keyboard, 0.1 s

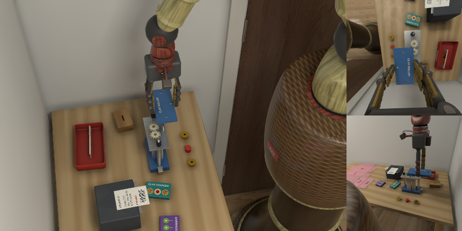R -22 1175 985, 1 100 0, -98 1 -19, 57. Camera 1359, 0 78 62, 100 0 0

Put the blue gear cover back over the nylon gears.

> a5 s15 x12
